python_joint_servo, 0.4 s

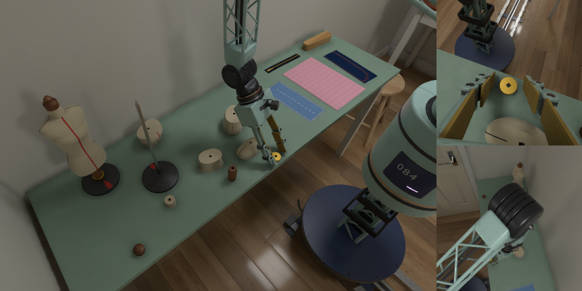R joints 61 61 121 17 32 -1, 292 -359 31, -12 54 -83, 98 22 0, 65. Torso joints 221. Camera 838 -38 858, -39 -47 -80, -77 64 0
arm.servo_j([1.060, 1.067, 2.104, 0.301, 0.563, -0.017])
arm.gripper.move(0.065)
torso.move(0.221)

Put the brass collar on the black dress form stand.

arm.servo_j([1.060, 1.066, 2.105, 0.301, 0.562, -0.017])
arm.gripper.move(0.026)
